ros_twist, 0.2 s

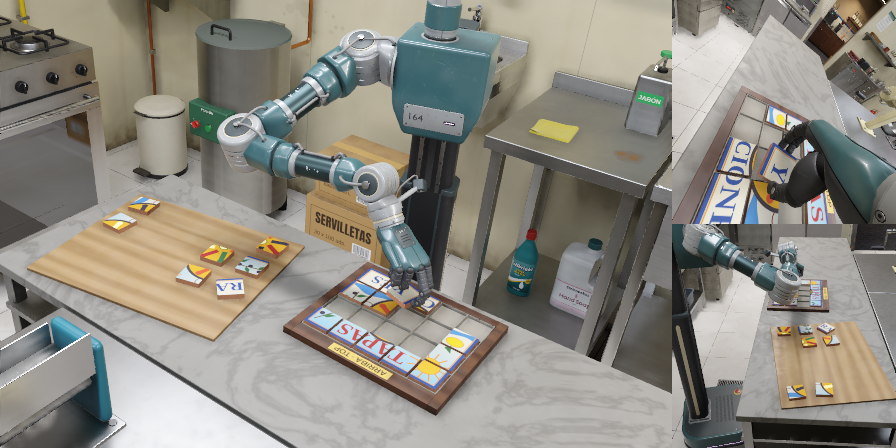R 452 75 73, 0 -1 -100, 54 84 0, 49, tips 15 14 124, 24 79 125, 6 79 125, -10 43 56, -22 42 51. Base. Camera 1572 273 897, -82 -26 -52, -34 94 6

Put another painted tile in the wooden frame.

twist: {linear: {x: -0.024, y: 0.281, z: -0.025}, angular: {x: 0.00, y: -0.03, z: 0.57}}
gripper: {position: 0.034}
thumb: {thumb_x: 0.000, thumb_y: 0.000, thumb_z: 0.000}
index: {index_x: 0.000, index_y: 0.000, index_z: 0.000}
middle: {middle_x: 0.000, middle_y: 0.000, middle_z: 0.000}
ring: {ring_x: 0.000, ring_y: 0.000, ring_z: 0.000}
little: {little_x: 0.000, little_y: 0.000, little_z: 0.000}
cmd_vel: {linear: {x: 0.000, y: 0.000}, angular: {z: 0.00}}
